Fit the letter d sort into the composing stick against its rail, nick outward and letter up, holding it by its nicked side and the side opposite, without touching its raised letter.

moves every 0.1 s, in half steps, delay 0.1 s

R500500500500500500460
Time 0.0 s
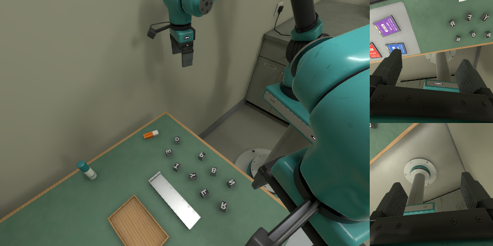C550 R497583404499600500462500593094 L538574267500600500462500593094

R500504492500502500460
R497508479500504500460
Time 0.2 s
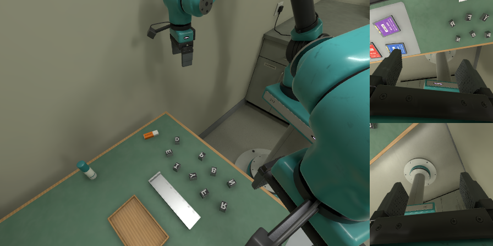C550 R497584404499600500463500593082 L538574267500600500462500593094

R495522459500508500460
R493540439500512500500
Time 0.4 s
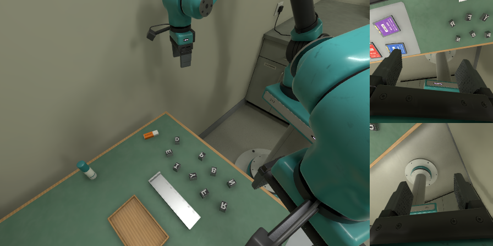C550 R496586400500600500465500594064 L538574267500600500462500593094

R492554426500514500500
R491564422500514500500
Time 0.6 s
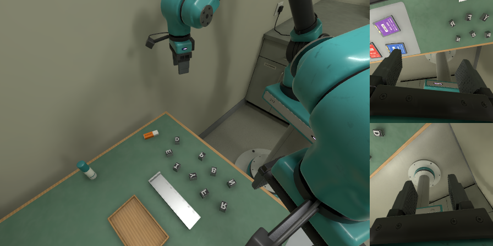C550 R495592391500600500470500595046 L538574267500600500462500593094

R489570420500514500500
R489574420500514500500
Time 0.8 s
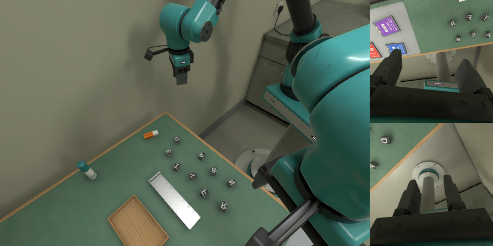C550 R494599383500600501475499597042 L538574267500600500462500593094

R491572419499514501500
R489572420499516501500
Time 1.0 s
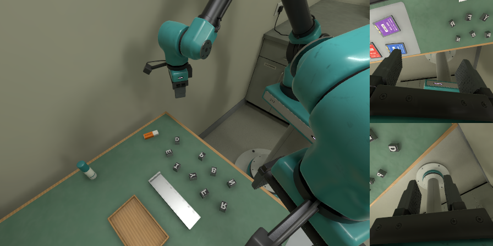C550 R493607374500600501480499598042 L538574267500600500462500593094

R489574417500516500500
R491572419500514500500
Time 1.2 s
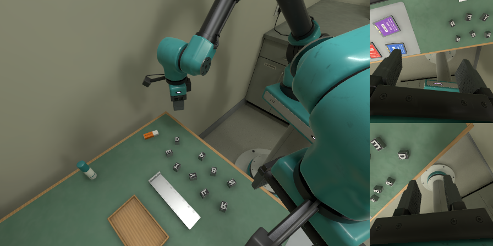C550 R492615365500600501487499599042 L538574267500600500462500593094

R490568427499514501500
R491562437499512501500
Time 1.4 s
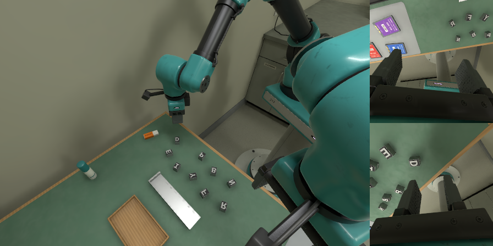C550 R491623357500600500492500600042 L538574267500600500462500593094

R493550454499508499500
R497536476
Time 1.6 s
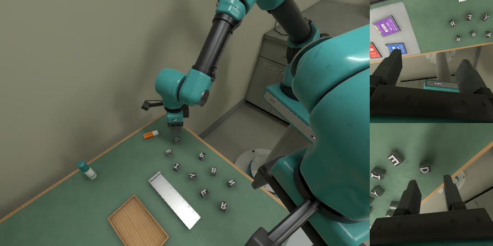C550 R490628351500600500495500600042 L538574266500600500462500593094

R499520493499502501500
R500506497
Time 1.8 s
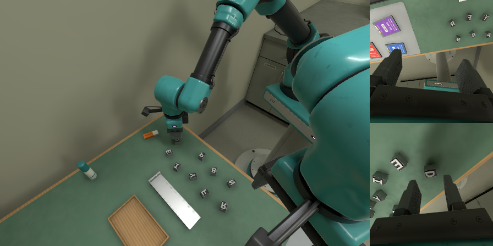C550 R490631350500600500496500600042 L538574267500600500462500593094

R500500500
hold
hold
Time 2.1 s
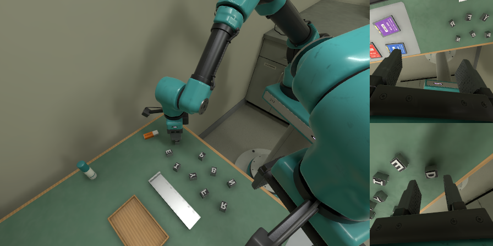C550 R490631350500600500496500600042 L538574267500600500462500593094

R500504500
R501512501
R501524501
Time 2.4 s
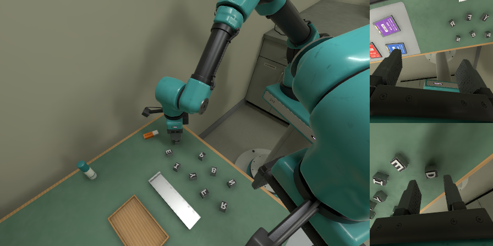C550 R490632350500600500496500600042 L538574267500600500462500593094

R501536501
R500542500
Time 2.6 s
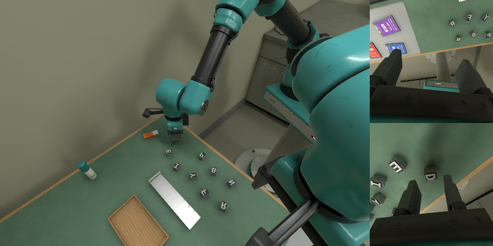C550 R490635351500600500496500600042 L538574267500600500462500593094

R500542500
R500536500
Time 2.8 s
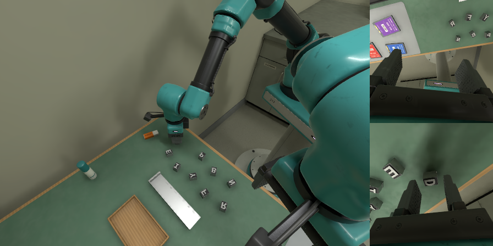C550 R490639351500600500496500600042 L538574267500600500462500593094

R500526500
R500512500
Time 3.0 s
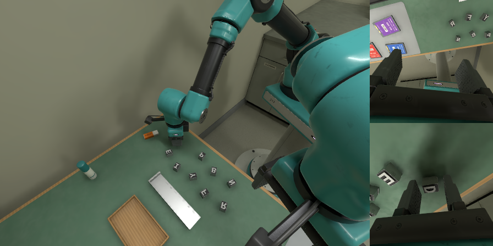C550 R490643351500600500496500600042 L538574267500600500462500593094

R500504500
hold
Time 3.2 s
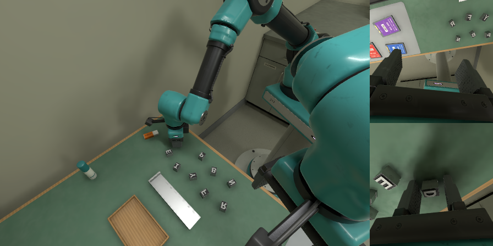C550 R490644351500600500496500600042 L538574267500600500462500593094

R500500500500500500481
hold
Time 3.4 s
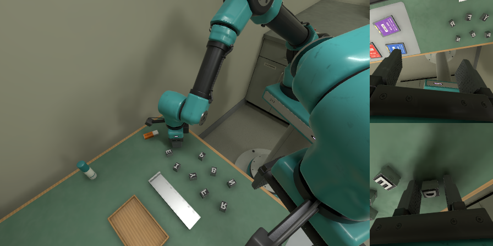C550 R490644351500600500496500600040 L538574267500600500462500593094

hold
hold
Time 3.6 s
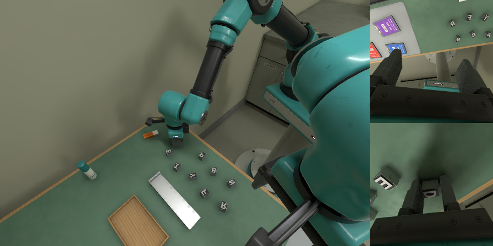C550 R490644351500600500496500600025 L538574267500600500462500593094

hold
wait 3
R500490500
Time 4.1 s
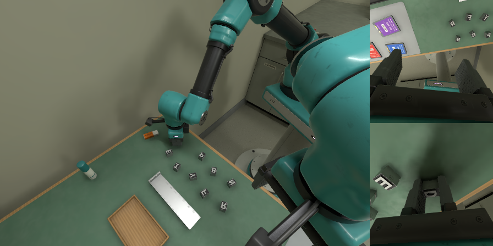C550 R490644351500600500496500600025 L538574267500600500462500593094

R500478500
R500464497
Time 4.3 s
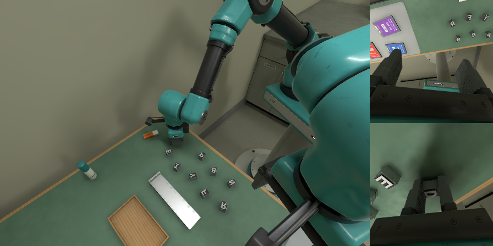C550 R490642351500600500496500600025 L538574267500600500462500593094

R499458490500504500500
R500460467500514500500
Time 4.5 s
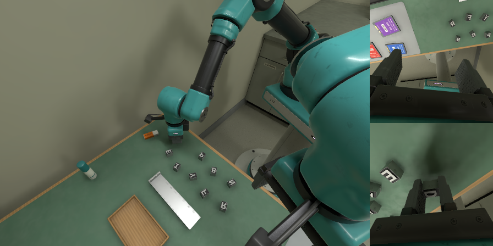C550 R490637350500600500497500600025 L538574267500600500462500593094

R500472443501526499500
R498486421501534499500
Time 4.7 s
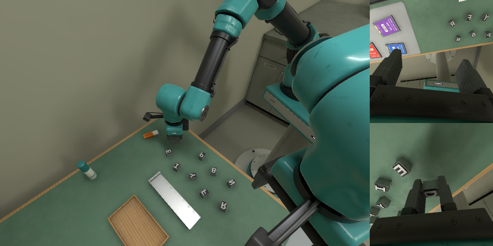C550 R490634344500600500507500600025 L538574267500600500462500593094

R498496407500540500500
R499500401500544500500
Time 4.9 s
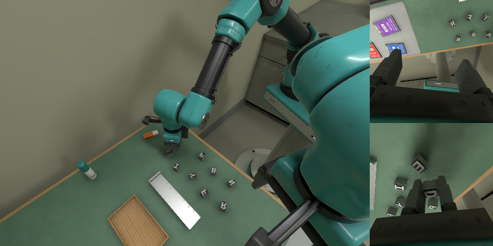C550 R490634334500600500522500598025 L538574267500600500462500593094

R497502399500544500500
R499504398500544500500
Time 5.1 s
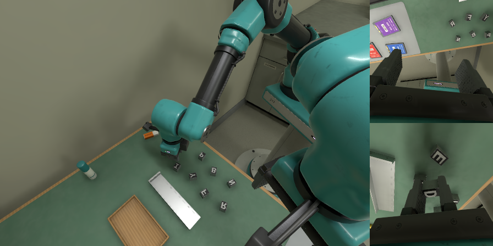C550 R490634323500600500538500593025 L538574267500600500462500593094

R499504398500544500500
R499510404500542500500
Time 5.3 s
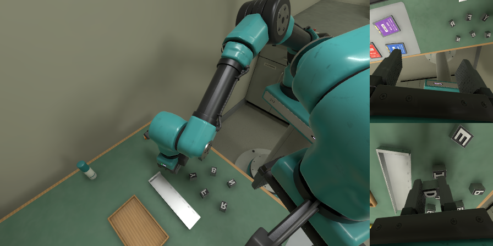C550 R490634312501600500553500585025 L538574267500600500462500593094

R498518409500538500500
R499520428499530501500
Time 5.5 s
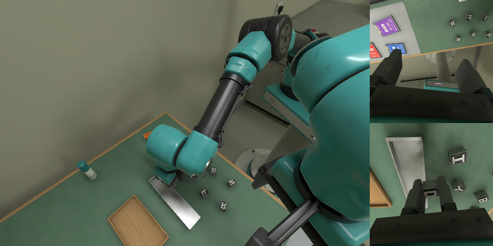C550 R489636302501600500565499576025 L538574267500600500462500593094

R499516455499520501500
R498508477500510500500
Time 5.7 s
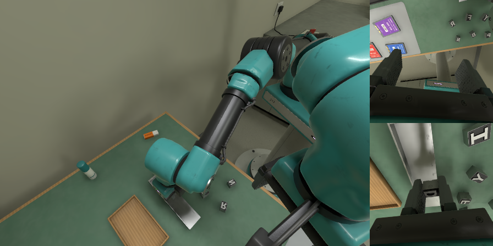C550 R489638296500600500571500571025 L538574267500600500462500593094

hold
hold
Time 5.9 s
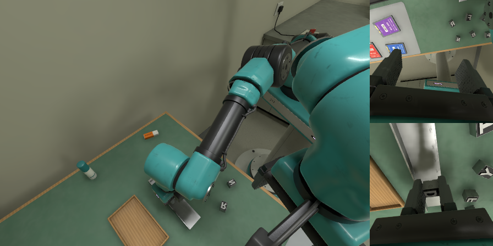C550 R489638295501600500572499570025 L538574267500600500462500593094

R500498500499500501500
hold
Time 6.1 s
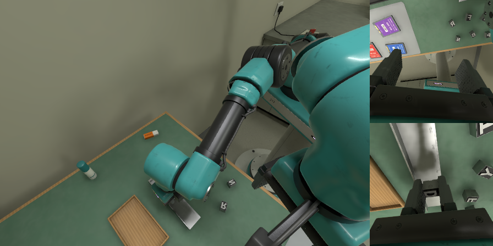C550 R489638295500600500572500569025 L538574267500600500462500593094

hold
R499504501
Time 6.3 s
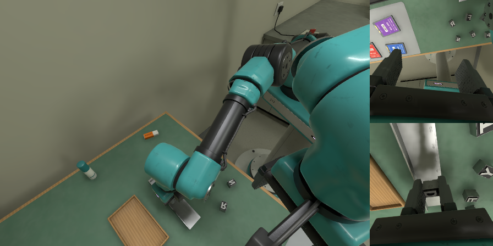C550 R489638295500600500572500569025 L538574267500600500462500593094

R500510503
R501516501
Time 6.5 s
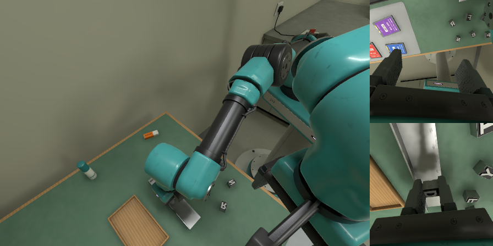C550 R489639296500600500572500570025 L538574267500600500462500593094

R501518499
R500518500
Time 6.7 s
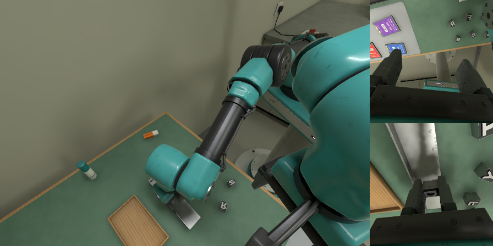C550 R490641295500600499572500570025 L538574267500600500462500593094

R500516500
R500510500
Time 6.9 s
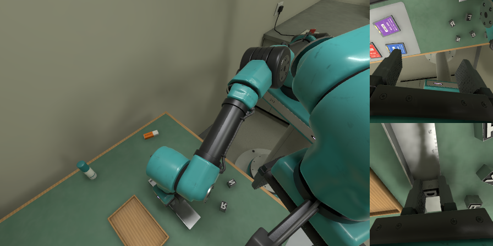C550 R489643296500600500572500569025 L538574267500600500462500593094

R500504500501500501506
hold
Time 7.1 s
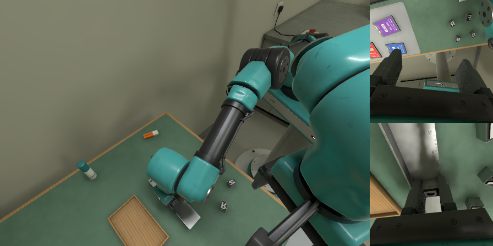C550 R489643296500600500572500569025 L538574267500600500462500593094

R501500499500500500500
hold
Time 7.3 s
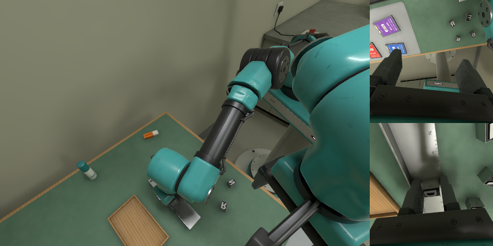C550 R490643296500600500572500569031 L538574267500600500462500593094

R500500500
R500494500
R500490500
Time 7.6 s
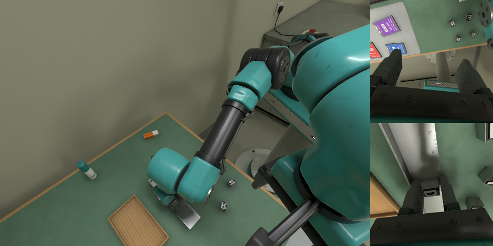C550 R489643296500600500572500569031 L538574267500600500462500593094

R499488499
R497488497499500501500
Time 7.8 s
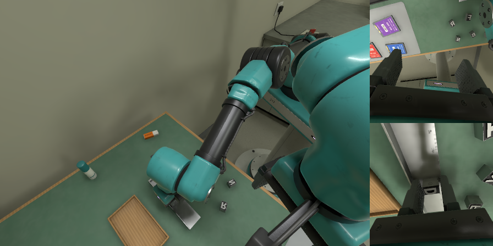C550 R489642295500600500572500569031 L538574267500600500462500593094

R495492494
R489496491
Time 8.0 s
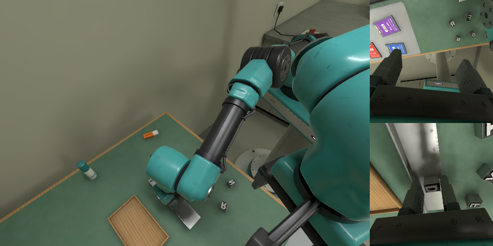C550 R489640295499600499572501569031 L538574267500600500462500593094

R486502488
R486502488
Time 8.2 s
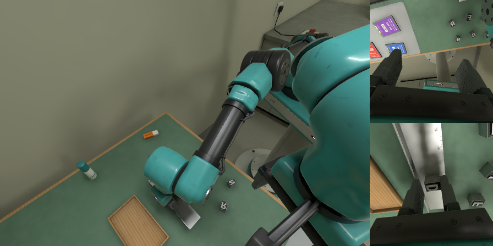C550 R487641294499600499572501569031 L538574267500600500462500593094

R491500490
R495500494
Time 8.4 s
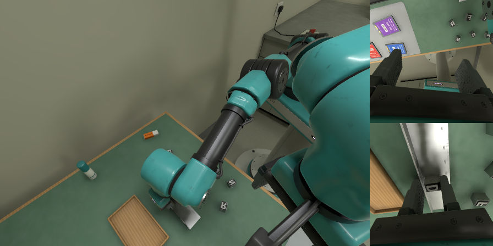C550 R486641292499600499572501569031 L538574267500600500462500593094

R497500497
hold
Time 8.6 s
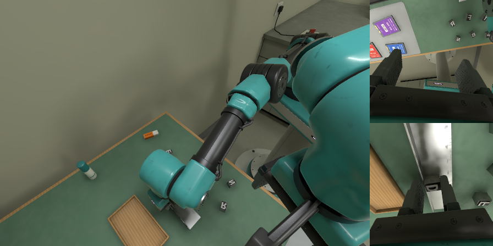C550 R486640292499600499572501569031 L538574267500600500462500593094

hold
hold
R500486500500500500509
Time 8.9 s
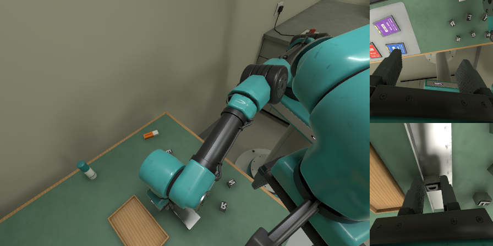C550 R486641292499600499572501569031 L538574267500600500462500593094

R500466500
R500438500
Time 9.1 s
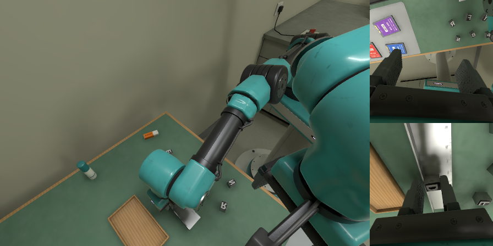C550 R486638292499600499572501569036 L538574267500600500462500593094

R503422503
R508412509
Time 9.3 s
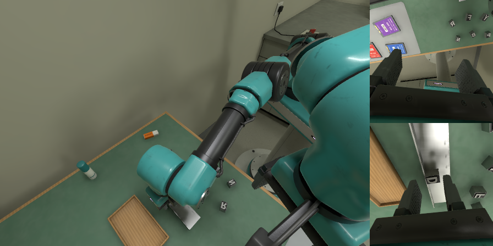C550 R486631292499600499572501569040 L538574267500600500462500593094

R514414512
R514430512
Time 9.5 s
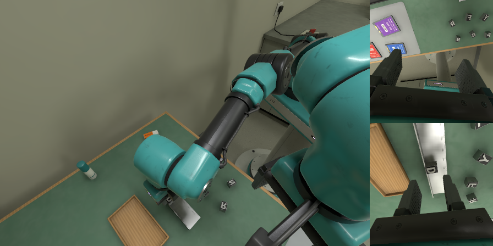C550 R487622293499600499572501569040 L538574267500600500462500593094

R512454510
R507478507
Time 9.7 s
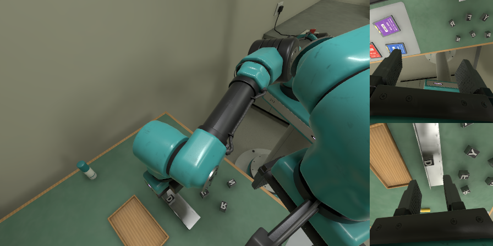C550 R488615294499600499572501569040 L538574267500600500462500593094

hold
hold
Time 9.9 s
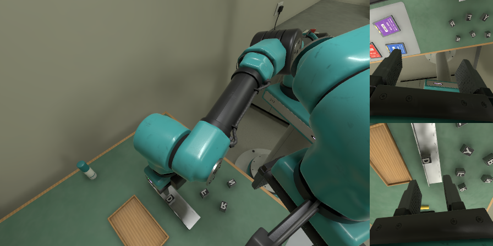C550 R489613295499600499572501569040 L538574267500600500462500593094

hold
hold
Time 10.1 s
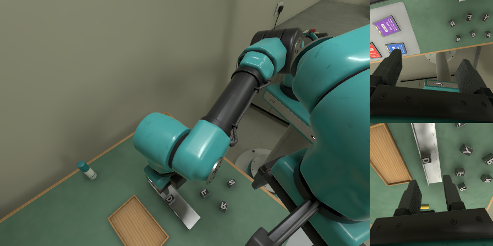C550 R489613295499600499572501569040 L538574267500600500462500593094

hold
hold
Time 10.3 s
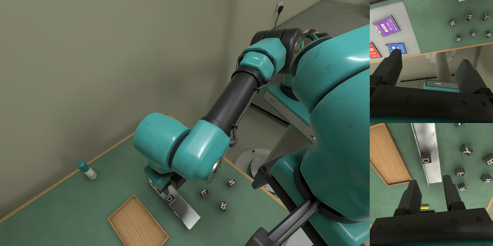C550 R489613295499600499572501569040 L538574267500600500462500593094

hold
hold
